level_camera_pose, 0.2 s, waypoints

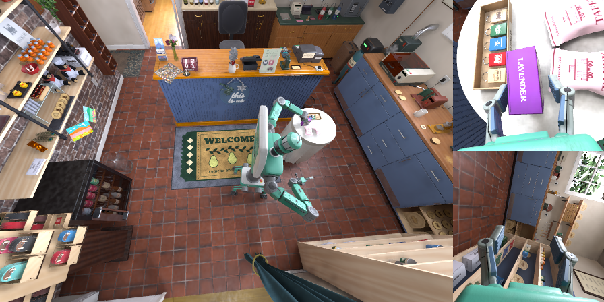R 903 1536 422, 95 21 24, 21 -98 5, 81. L 1044 1558 1166, 54 82 20, 23 9 -97, 69. Base. Camera 1932, 3 90 43, 100 -3 0
R726884356595521524521402505081 L761890541554582520523509403069 B500500500

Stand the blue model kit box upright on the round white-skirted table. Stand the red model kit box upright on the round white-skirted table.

R726884355 L759885541554581520522510403069
